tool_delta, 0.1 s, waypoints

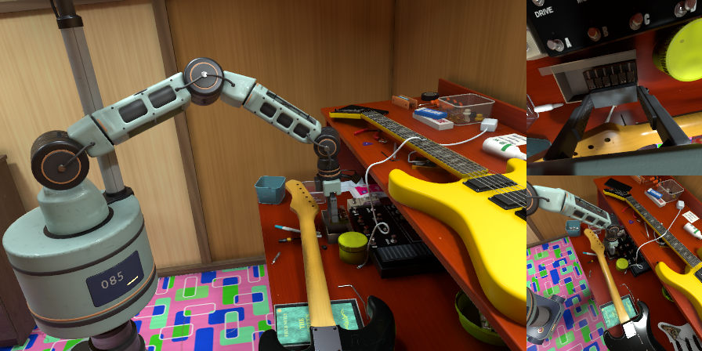R 151 624 1070, 4 100 1, 2 1 -100, 64. Camera 704, -4 41 91, 100 10 0

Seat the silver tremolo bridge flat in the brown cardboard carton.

R497484513499495502490
